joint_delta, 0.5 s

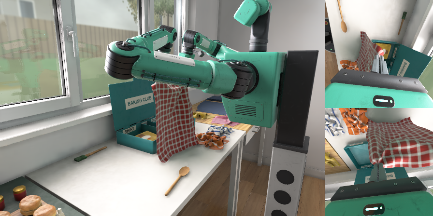R joints 109 27 -80 119 98 -99 92, 462 -50 428, 27 0 -96, -1 100 0, 2. L joints 105 50 -74 127 99 -102 -12, 459 196 427, 27 0 -96, 96 0 27, 2. Torso joints 689. Base. Camera -171 1051 543, 56 -80 -24, -82 -57 0

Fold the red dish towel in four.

R532516509534450493510498 L526489514522452498520502 B500500500
